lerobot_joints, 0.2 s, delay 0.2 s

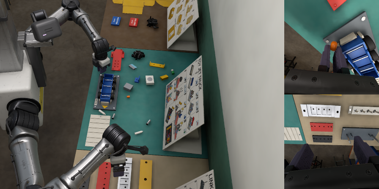R joints 140 78 -121 116 106 -102 37, 390 -429 1074, 0 0 -100, 0 -100 0, 94. L joints 80 62 -91 131 80 -86 -79, 384 256 868, 0 0 -100, 52 -85 0, 11. Torso joints 249. Base. Camera 333 -1005 2194, 14 62 -78, 99 -16 5
{"right_j1.pos": 139.6, "right_j2.pos": 78.2, "right_j3.pos": -121.4, "right_j4.pos": 116.2, "right_j5.pos": 106.0, "right_j6.pos": -101.5, "right_j7.pos": 36.9, "right_grip.pos": 100, "left_j1.pos": 80.2, "left_j2.pos": 61.6, "left_j3.pos": -91.1, "left_j4.pos": 130.8, "left_j5.pos": 80.2, "left_j6.pos": -85.6, "left_j7.pos": -79.1, "left_grip.pos": 12, "t1.pos": 248.6, "forward.pos": 0.0, "left.pos": 0.0, "turn_left.pos": 0.0}

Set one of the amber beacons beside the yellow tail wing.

{"right_j1.pos": 139.6, "right_j2.pos": 78.2, "right_j3.pos": -121.4, "right_j4.pos": 116.2, "right_j5.pos": 106.0, "right_j6.pos": -101.5, "right_j7.pos": 36.9, "right_grip.pos": 100, "left_j1.pos": 83.0, "left_j2.pos": 52.3, "left_j3.pos": -89.4, "left_j4.pos": 107.6, "left_j5.pos": 84.3, "left_j6.pos": -86.6, "left_j7.pos": -100.4, "left_grip.pos": 0, "t1.pos": 248.8, "forward.pos": -0.1, "left.pos": 0.0, "turn_left.pos": 0.0}
